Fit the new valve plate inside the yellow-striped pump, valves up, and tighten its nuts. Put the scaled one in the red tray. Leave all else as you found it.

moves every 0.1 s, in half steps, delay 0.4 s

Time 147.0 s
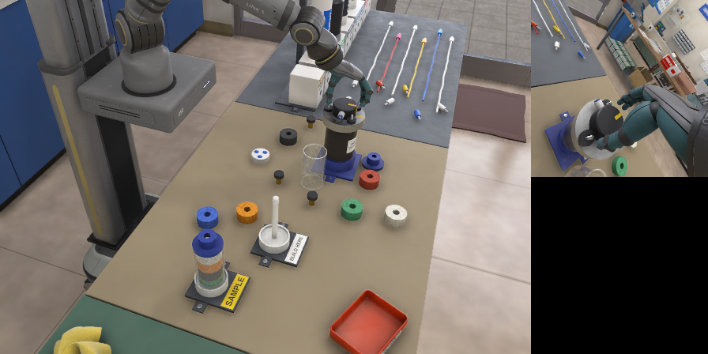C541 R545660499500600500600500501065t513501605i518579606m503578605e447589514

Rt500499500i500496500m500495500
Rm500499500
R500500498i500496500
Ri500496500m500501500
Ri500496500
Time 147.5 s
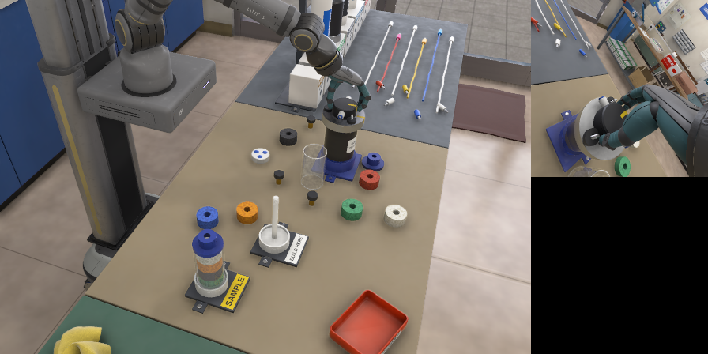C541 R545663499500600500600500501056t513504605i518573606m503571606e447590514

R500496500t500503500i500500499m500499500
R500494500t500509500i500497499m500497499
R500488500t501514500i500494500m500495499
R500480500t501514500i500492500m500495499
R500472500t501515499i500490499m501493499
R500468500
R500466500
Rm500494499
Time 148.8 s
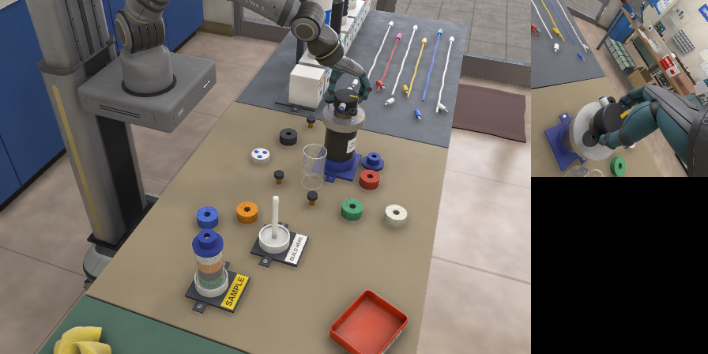C541 R545656499500600500600500501051t513505605i518569605m504569605e446588515

hold
R498482500
R492466497500502500500
R465462486500518500500
R431472472500542500500
R398486458500580500500
R381496452500612502500
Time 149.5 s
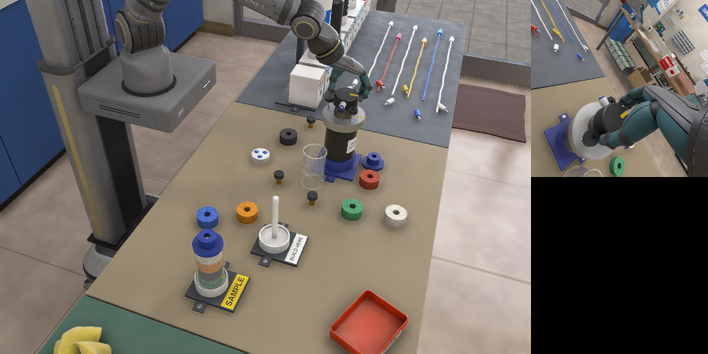C541 R545655499500600500600500501051t513505605i518569605m503569605e446588515

R379506452500630500500
R383516453500634500500
R388532453500638500500
R391552452498644502500
R396572454498648504500
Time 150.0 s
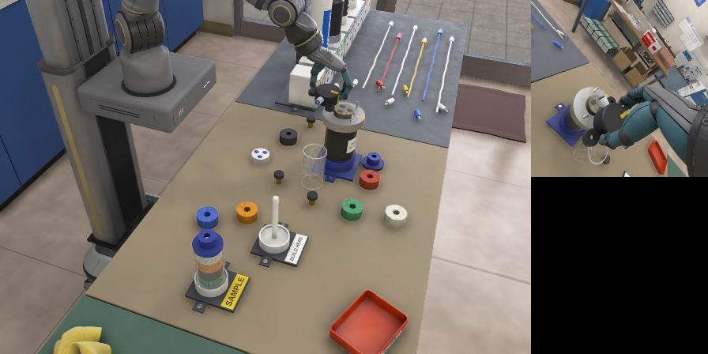C541 R531651494499600500593501464051t513505604i518569605m503569605e437578528

R404588457496650504500
R412600460496638504500
R415606464495620506500
R415610466498584504500
R415610466500548504500
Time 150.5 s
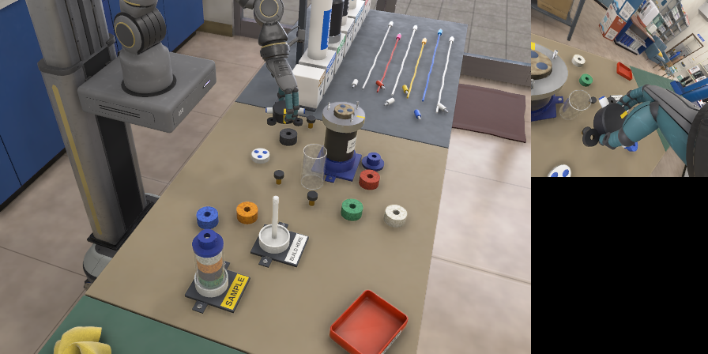C541 R507659485500600503519503402051t513505604i518569605m503569605e436575537

R421604469
R427598472
R448586480
R469572489e525528473
R489556495500500500500e525526479
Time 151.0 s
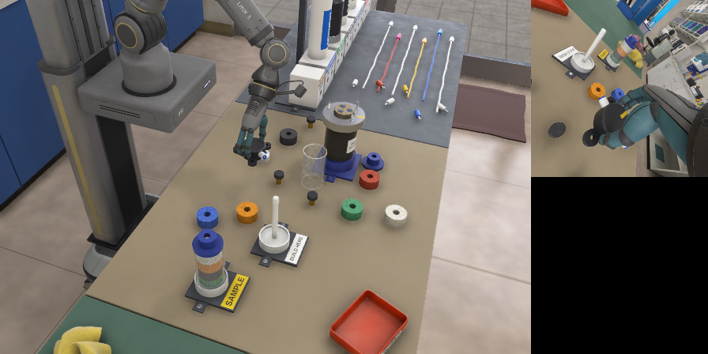C541 R489681477499600501445501417051t513505604i518569605m503569605e449583530

R496544498
R500530498
R500518500
R500508500
hold
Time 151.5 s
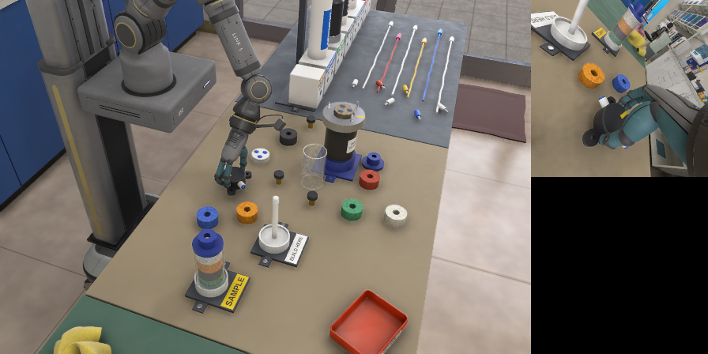C541 R478699474498600502442500418051t513505604i518569605m503569605e455589524

hold
Rt501513500i499492500
Rt500506500i500497500m500498500
Rt500499500i500501500m500501500
Rt500499500
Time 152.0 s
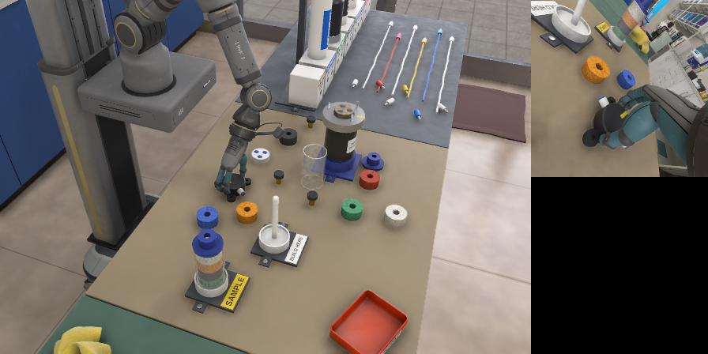C541 R478703474499600502442501418052t513505605i518569605m503569605e457591523

Rt500498500i500502500m500502500
Rt500498500i500502500m500502500
Rt500496500i500504500m500504500
Rt500495500i500507500m500507500
Rt500497500
hold
Rt500501500
hold
R500498498
R500488498
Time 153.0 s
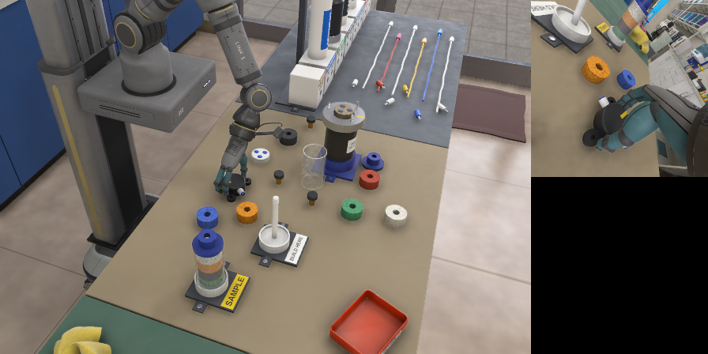C541 R478703474499600502442501418066t513499604i518577605m503577605e457591523

R500472498
R508448503
R515426506
R529404513494498495500
R536388516487496489500
R542380521478494477500
R542376523471490471500
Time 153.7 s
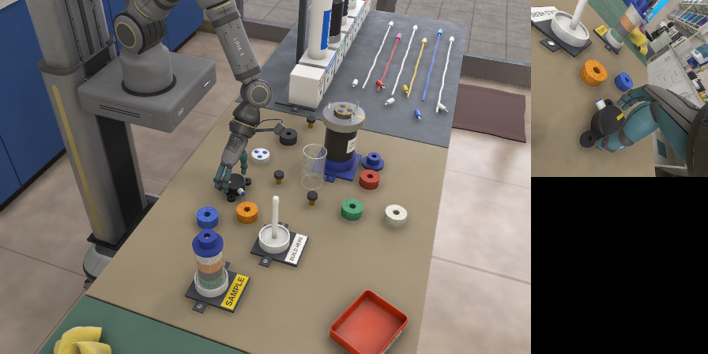C541 R478699473499600502442501418066t513499604i518578605m503578605e455589524

R547378525469486468500
R555384526471482471500
R573398530480482478500
R591416534490482485500
R606440540497482492500
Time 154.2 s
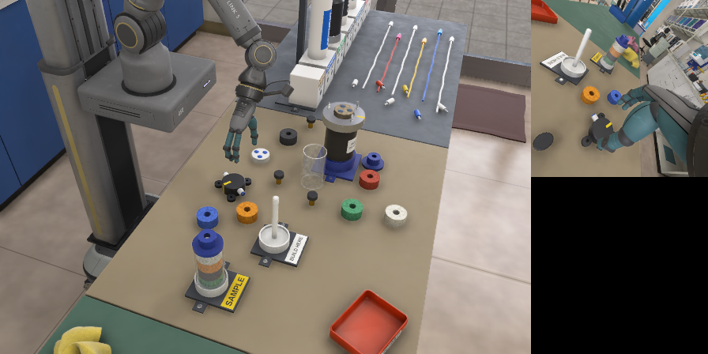C541 R486676477509599491445498417066t513499604i518578605m503578605e443579534

R618464543500480496500
R624482546508480505500
R628494544512480515500
R630502545517482526500
R632510545518482534500e618582471
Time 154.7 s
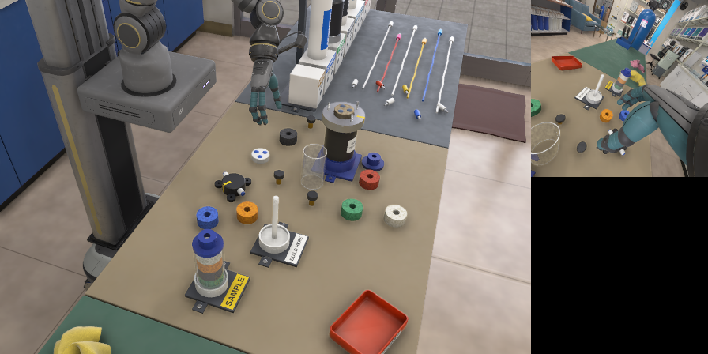C541 R502656483526594480455494411066t513499604i518578605m503578605e436575541

R626518544518486536500
R612522539516490534500
R581526527511494523500
R549530515
R521524506
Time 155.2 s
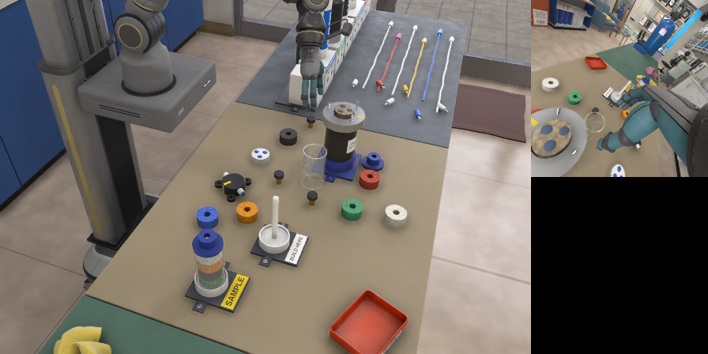C541 R529654493516598491468497405066t513499604i518578605m503578605e454584537

R506516501
hold
R500504498500500500500
hold
hold
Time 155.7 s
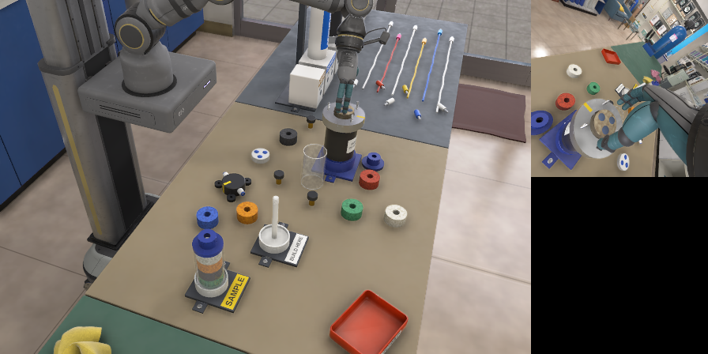C541 R544660498500600500473500404066t513499604i518578605m503578605e472603535

hold
R500506500t500501500i500498500m500499500
R500512500t500505500i500494500m500495500
R500518500
R500520498t500505500i500494500m500495500
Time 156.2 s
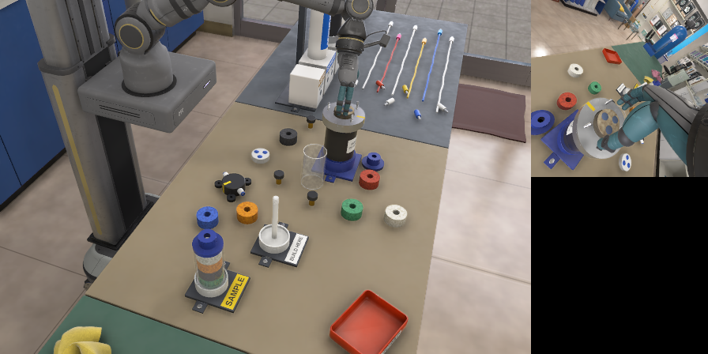C541 R545661498500600500473500404066t513499604i518578605m503578605e472604535

R498516498t500505500i500494500m500495500
R498510498t500505500i500494500m500495500
Rt500505500i500495500m500495500
Rt500505500i500495500m500495500
Rt500505500i500495500m500495500
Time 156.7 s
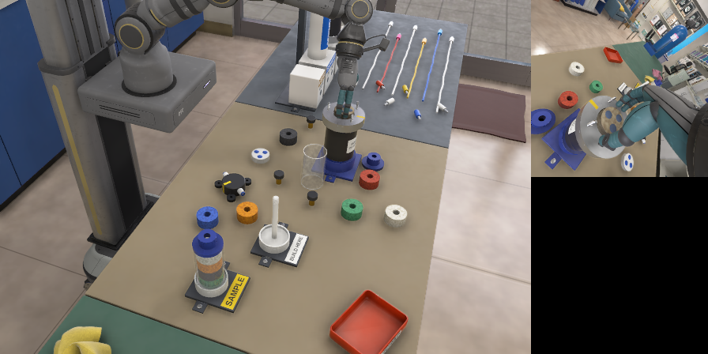C541 R545664498500600500473500404056t513504604i518572605m503573605e473604535

Rt500505500i499500500m500495500
Rt500499500i500501500m500495500
Rt500502500i500498500m500499500
R500498500t500508499i500493499m500498499
R500496500t501516498i499489499m500496499
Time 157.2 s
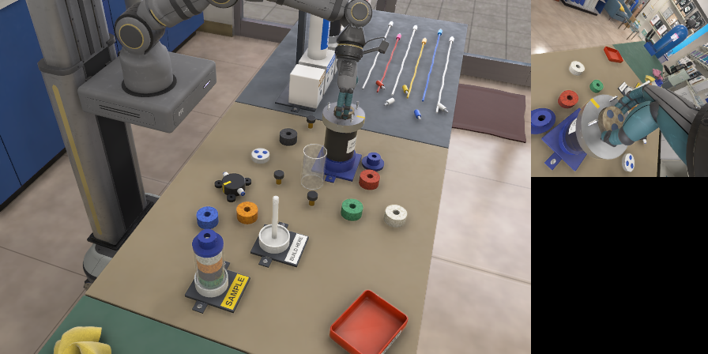C541 R545665498500600500473500404043t513510605i518566605m503566605e473604535

R500494500t501517497i499489498m500494498
R500488500t501517497i499488498m501493498
R500478500m501492498
R498466500
R498458500
R498462498
R500474498
hold
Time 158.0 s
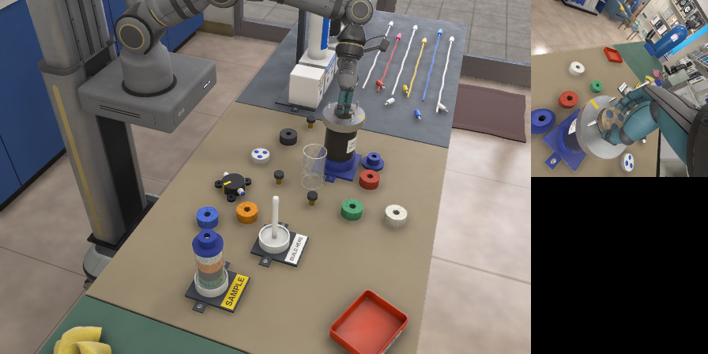C541 R545663498500600500473500404040t513512604i518565605m503565605e473604535

hold
hold
R498490498
R498482498
R498482500
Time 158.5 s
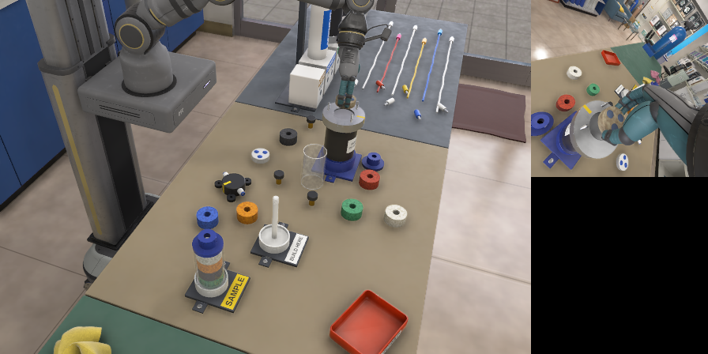C541 R545657498500600500473500404040t513512604i518565605m503564605e472603535

R498488500
hold
hold
hold
hold
B500495500
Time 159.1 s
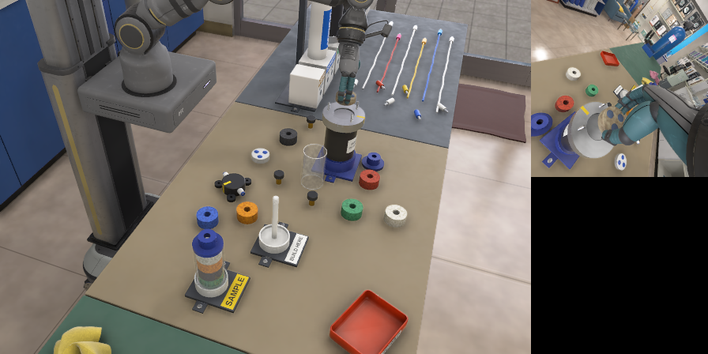C541 R545655498500600500473500404040t513512604i518565605m503564605e472603535

B500488500
B500478500
B500469500
B501460500
B501452499
R500500498 B501445499
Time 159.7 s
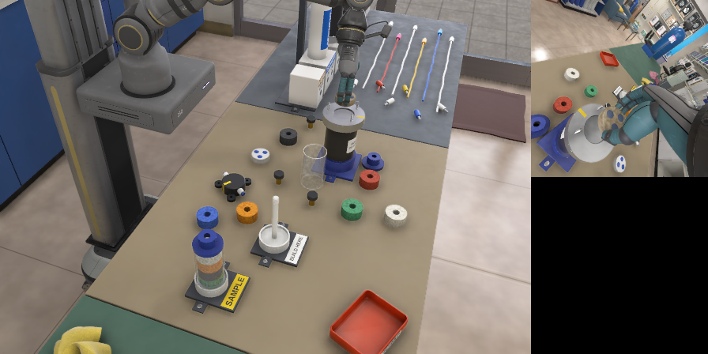C541 R544655496500600500473500404040t513512604i518565605m503564605e471602534

B500440500
B501435500
B501431500
B501428499
B501427499
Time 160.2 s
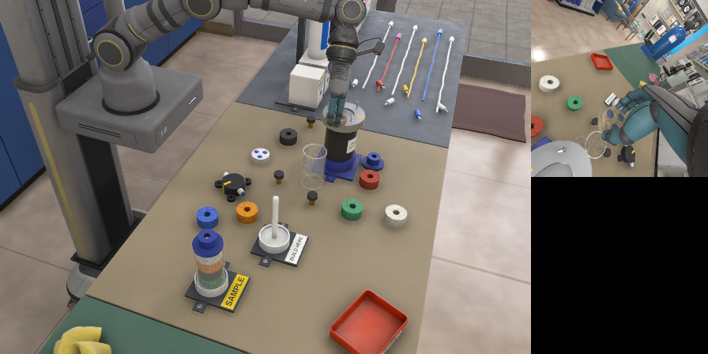C541 R535655473500600500473500404040t513512604i518565605m503564605e463602513

B501427499
B501428500
B500430500
B500434500
B501439500
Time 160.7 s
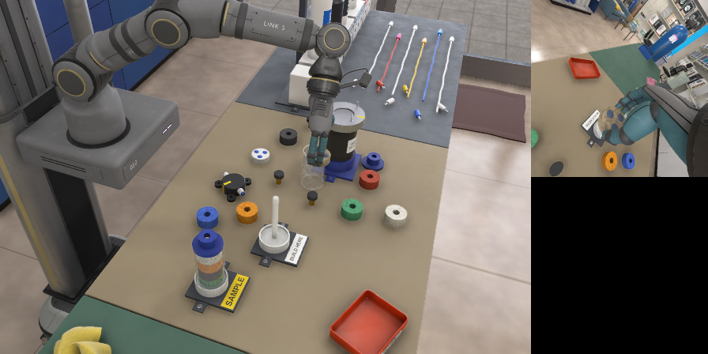C541 R522655439500600500473500404040t513512604i518565605m503564605e451603480

B501444500
B501451499
B500458499
B500467500
B500476500
